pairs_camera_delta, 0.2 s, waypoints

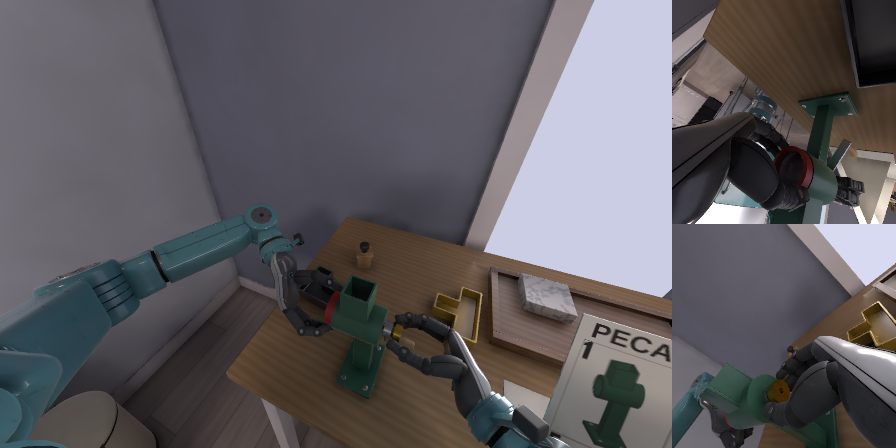R 104 180 426, -91 -24 34, 42 -42 80, 34, tips 15 22 124, 22 71 125, 4 71 125. L -8 150 470, 91 24 -35, 32 -93 17, 53, tips 16 -12 124, 22 -80 125, 4 -80 125. Base. Head 27 36. Camera 543, 0 -81 -58

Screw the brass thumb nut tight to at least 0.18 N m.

R: position x=+0 y=+0 z=+0 rotation rx=-0.1 ry=-0.1 rz=+0.1 grip=-3 thumb thumb_x=+0 thumb_y=+3 thumb_z=+0 index index_x=+0 index_y=-2 index_z=+0 middle middle_x=+0 middle_y=-4 middle_z=+0 | L: position x=+1 y=+0 z=-1 rotation rx=-0.1 ry=+0.1 rz=+0.2 grip=-15 thumb thumb_x=+1 thumb_y=-23 thumb_z=-3 index index_x=-1 index_y=+12 index_z=-1 middle middle_x=+1 middle_y=+9 middle_z=-1 | base forward=+0 left=+0 turn_left=+0.0
